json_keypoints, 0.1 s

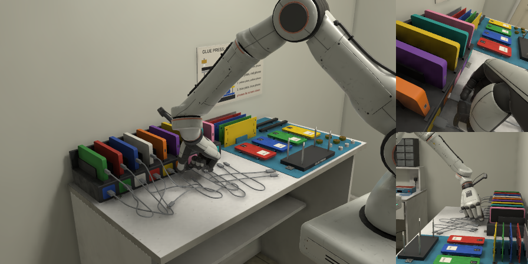R 710 152 14, 35 18 -92, 22 -97 -11, 0, tips 24 54 153, 26 78 155, 9 61 100, -14 57 90, -30 56 81. Base. Camera -287 748 572, 79 -51 -34, -55 -84 -2
{"arm": {"points": [668.6, 130.9, 124.4, 708.1, 162.2, 15.1, 712.5, 142.8, 13.0], "thumb": [23.6, 53.6, 153.0], "index": [26.3, 77.5, 155.0], "middle": [9.2, 61.3, 100.4], "ring": [-14.3, 56.8, 89.8], "little": [-30.2, 56.0, 81.1]}, "base": [0.0, 0.0, 0.000]}

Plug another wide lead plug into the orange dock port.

{"arm": {"points": [676.1, 134.3, 126.7, 715.8, 165.7, 17.4, 720.3, 146.4, 15.3], "thumb": [24.9, 60.2, 150.3], "index": [27.1, 70.9, 151.7], "middle": [9.2, 61.5, 96.8], "ring": [-14.3, 57.8, 85.8], "little": [-29.3, 57.1, 78.2]}}
